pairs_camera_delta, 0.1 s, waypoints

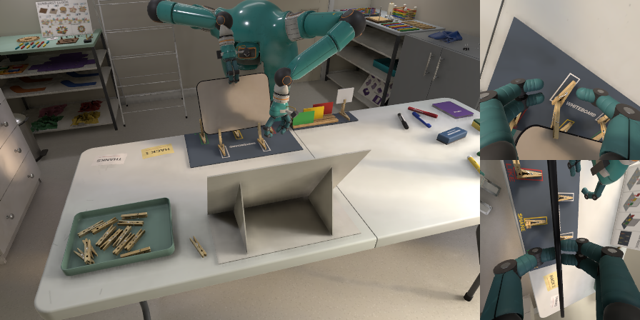R -28 -304 1273, 15 96 23, 21 19 -96, 1, tips 0 -11 129, 12 7 130, -12 7 131. L 141 -100 1279, -8 84 53, -71 33 -63, 44, tips 0 32 130, 12 -30 131, -12 -30 131. Base. Camera 1451, -3 -82 -57

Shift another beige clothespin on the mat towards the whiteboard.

R: position x=+0 y=+0 z=+1 grip=-1 thumb thumb_x=+0 thumb_y=+17 thumb_z=-13 index index_x=+0 index_y=-15 index_z=-11 middle middle_x=+0 middle_y=-16 middle_z=-11 | L: position x=+40 y=-32 z=+7 rotation rx=+2.7 ry=-28.8 rz=-10.9 grip=+1 thumb thumb_x=+0 thumb_y=+0 thumb_z=-1 index index_x=+0 index_y=+0 index_z=+0 middle middle_x=+0 middle_y=+0 middle_z=+0 | base forward=+0 left=+0 turn_left=+0.0
